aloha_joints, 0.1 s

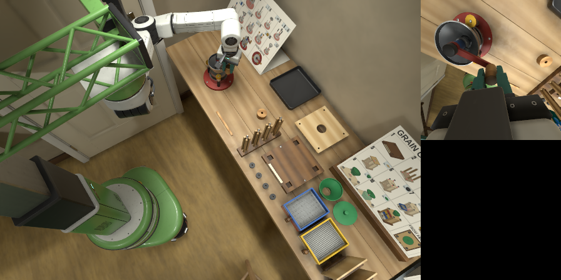R joints -62 73 89 100 -71 -95 -70, 773 83 188, 0 4 -100, 53 -85 -4, 25. Torso joints 510. Base. Camera 295 -491 1203, 19 32 -93, 80 -60 -4
[-1.085, 1.274, 1.555, 1.752, -1.243, -1.663, -1.213, 0.27, 0.510, 0.000, 0.000, 0.000]

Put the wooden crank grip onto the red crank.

[-1.084, 1.272, 1.554, 1.751, -1.242, -1.664, -1.221, 0.70, 0.510, 0.000, 0.000, 0.000]
